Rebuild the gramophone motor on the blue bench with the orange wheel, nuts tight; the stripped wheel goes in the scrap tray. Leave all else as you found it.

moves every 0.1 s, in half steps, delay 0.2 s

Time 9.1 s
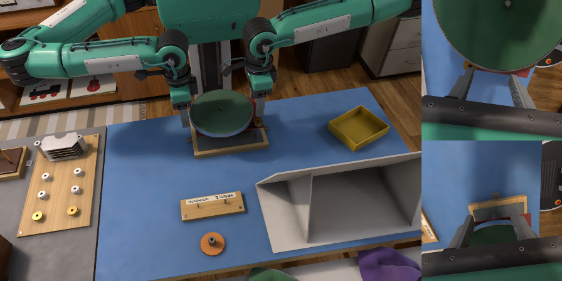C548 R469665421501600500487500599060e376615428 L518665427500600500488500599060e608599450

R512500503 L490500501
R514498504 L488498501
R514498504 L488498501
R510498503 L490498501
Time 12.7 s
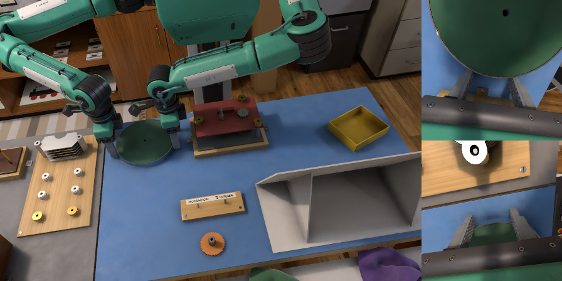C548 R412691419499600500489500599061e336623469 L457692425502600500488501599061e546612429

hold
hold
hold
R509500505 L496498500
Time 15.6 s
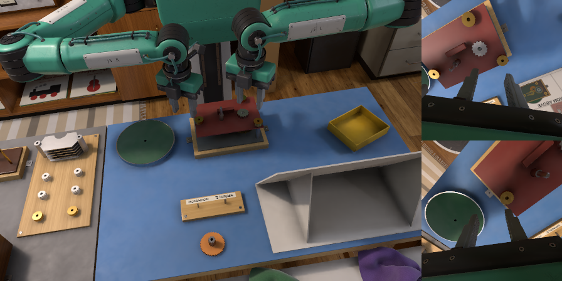C548 R471661421500600500587500451044e378611427 L513654418500600499584500446044e603604446

R506498503500512500500 L502530500500508500500
L500518500
L500508502
hold
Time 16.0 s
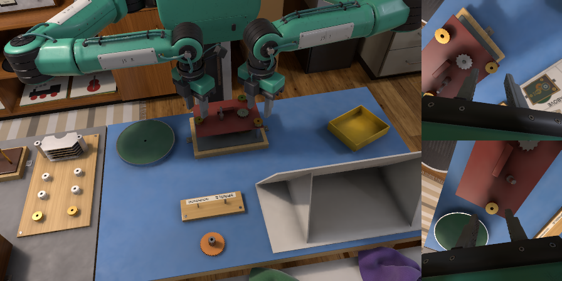C548 R478661422501600501571500430044e385611424 L518661417500600500571500430044e606609448

hold
R500504502 L498502502
R502512502 L498510500
R502526502 L498526500
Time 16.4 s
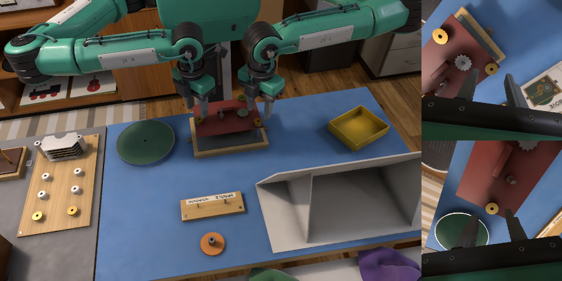C548 R478661422501600500571500430044e385611424 L518662417500600500572500430044e606609448

R502536502 L498536502500500498500
R502538502500498500500 L498536502
R500532502 L500530502
R500518502 L500516502
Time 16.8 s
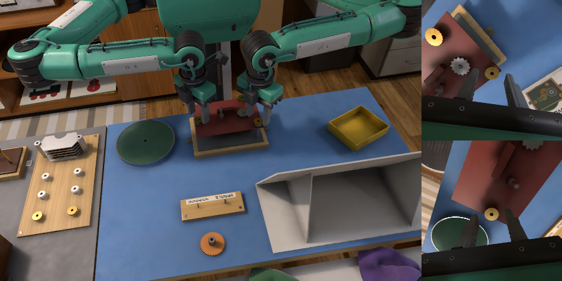C548 R478667422501600501572500430044e385614423 L517668417501600500572499430044e606612447

R500508504 L500506502
hold
L500500502
R500498500500500500460 L500500502500500500460
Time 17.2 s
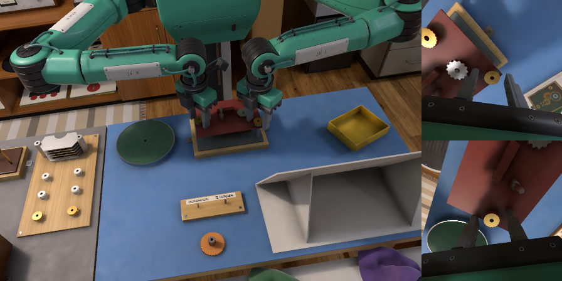C548 R478671422501600501572500431044e385617423 L517671417501600500572499430044e605614447

R500498500500500500460 L500498502500500500460
R500498502498500500460 L500498502500500500460
R500498502498500500475 L500498504500500500475
hold
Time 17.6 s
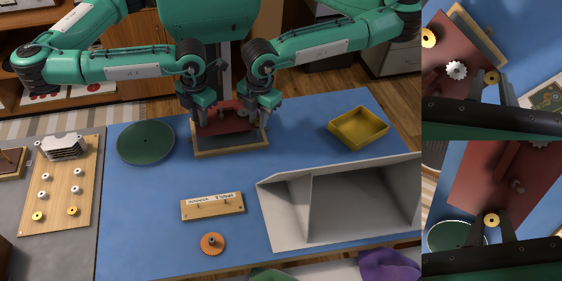C548 R478671422500600501572500431024e385617423 L517671417501600500572499430024e605614447

hold
R500498502500450500500 L500498504500450500500e500492500
R500498502500400500500 L500498504498400500500
R500498502500382500500e502500498 L500498504498382500500
R500498502500382500500 L500498504498380500500
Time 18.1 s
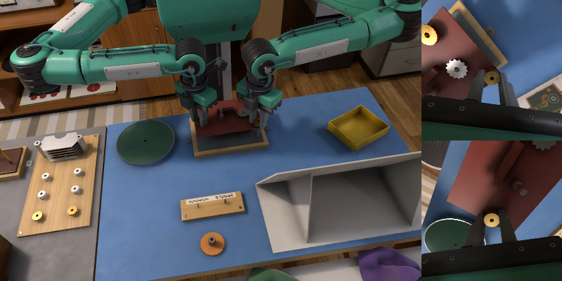C548 R478671422500600500581500441024e385617423 L518671417501600500581499441024e605613447

R502498502502382500500 L498498504500380500500
R502498502502380500500e502500498 L498498504500380500500e496500498
R502498502500380500500 L498498504498380500500
R502498502500380498500 L496498503498380500500e496494498
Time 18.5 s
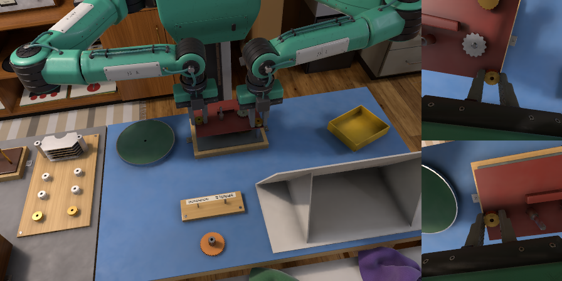C548 R478671422500600500597500526024e385617423 L518671417501600500597499525024e606613447

R502498502500380498500 L496498503500380502500
R502498502500380500500e502500498 L496498503498378502500
R502498502502380500500 L496498503498378502500
R502498502502380500500 L494498501498380502500e496498498
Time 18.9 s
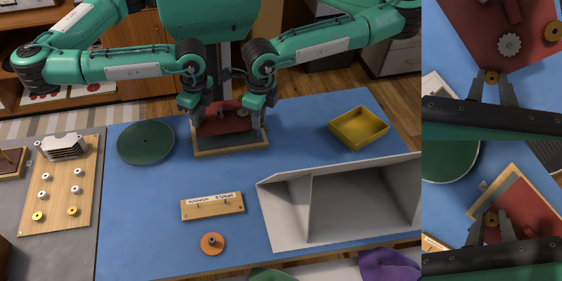C548 R478671422500600500540500592024e385617423 L518671417502600500541499591024e606612447

R501498504502382498500 L494498501498380502500
R501498504502380498500 L494498501498380502500
R501498504502380500500e502500500 L494498499498380502500e500496500
R501498504502380500500 L496498500496380501500
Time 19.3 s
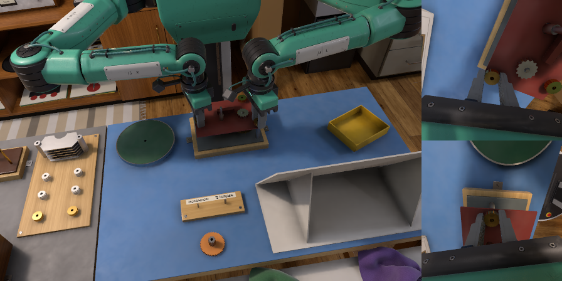C548 R478671422500600500453500588024e385617423 L518671417502600500454500589024e606612447

R501498504502380500500 L496498500496378500500
R501498504502380500500 L496498498498378500500e496498498
R501498504502380500500e504498499 L496498498498378500500
R501498504502390500500 L498498498498388500500
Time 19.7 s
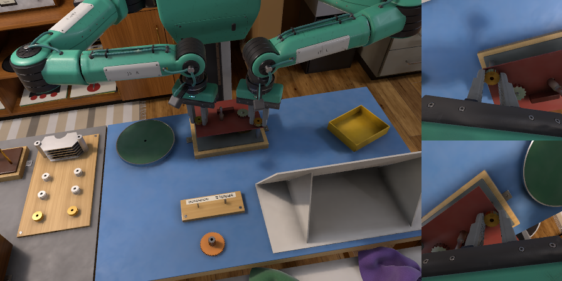C548 R478671422500600500402500519024e385617423 L518671417501600500402501520024e606611447

R501498504500430500500 L498498498498430500500
R501498504500482500510 L498498498498482500510
R500498504500546500500 L498498498498544500500
R500498502500596500500e498500500 L500498500500594500500
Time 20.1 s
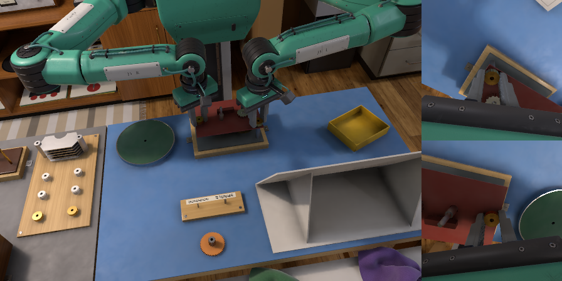C548 R478671422500600500416500446024e385617423 L518671417501600500415501447024e606611447

R500498502500616500500 L500498502500616500500e500498500
R500498502500618500500 L500498504500618500500
R500498502498620500500e502496498 L500498504500618500500
R500498502498620502500 L500498502500620500500
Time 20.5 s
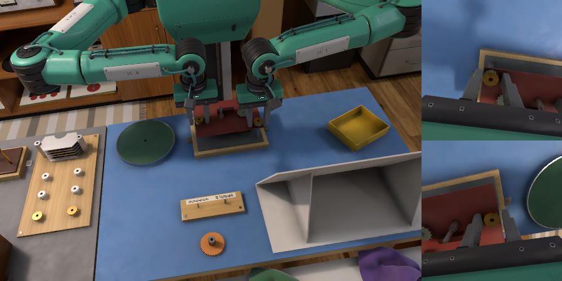C548 R478671422501600500400501501034e385617423 L517671417500600500400500502034e606611447

R500498502500620500500 L500498502500620500500
R500500502500620500500 L502500502500620498500e496504498
R500498502500620500500e502498498 L500498500500620498500
R500498504500618500500 L500498502500618500500
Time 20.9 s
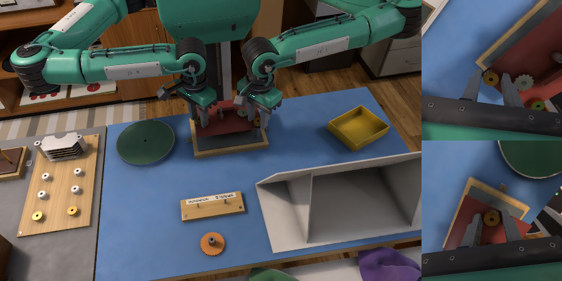C548 R478671422500600500438500579034e385617423 L517671417500600500439500579034e606612447

R500498502500618500500 L500498502500618500500
R500500502500620500500e502496498 L500498502500620500500e500502500
R500498502498620500500 L500498502500620500500
R500498502498620500500 L500498502500620500500
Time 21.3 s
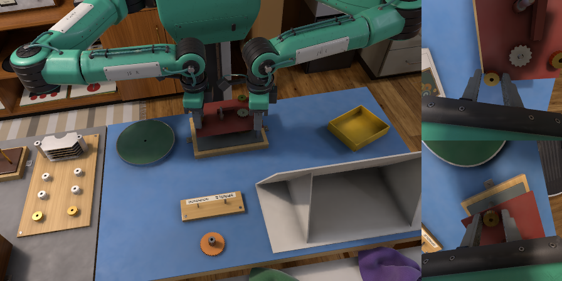C548 R478671422501600500534499594034e385617423 L517671417501600500534500594034e606613447

R500498502500620500500 L500498502500620500500e500502500
R500498502500618500500e502502498 L500498502500618500500
R500498502500618500500 L500498502500618500500
R500498502500620500500e500500498 L500498502500620500500
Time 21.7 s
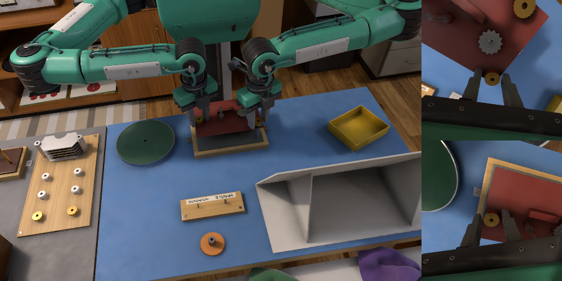C548 R478671422500600500595500532034e385617423 L518671417501600499595500532034e606612447

R500500502500620500500 L500500502500620500500
R500498502498612500500e500498498 L500498502500612500500
R500500502498570500500 L500500502500570500500
R500498502500516500466 L500498502500516500466
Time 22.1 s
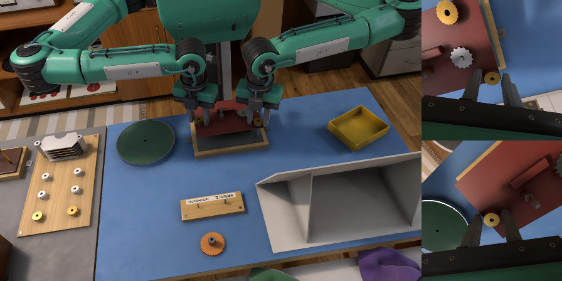C548 R478671422500600500590500456034e385617423 L517671417500600499590499455034e606613447

R500498504500454500500 L500498502500454500500
R500498502500406500500 L500498502500406500500e494498497
R500498502500384500500e500500500 L498498502500384500500
R500498502502380500500 L498498502500380500500
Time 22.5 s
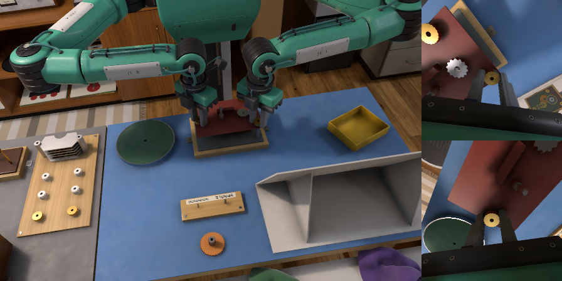C548 R478671422500600500587500450024e385617423 L518671417500600500587499450024e606613447

R502498502502380500500 L498498504498380500500
R502498502500380500500e502502498 L498498504498380500500e496498498
R502498502500380500500 L498498504500380500500
R502498502500380500500 L498498504500380500500e496498498
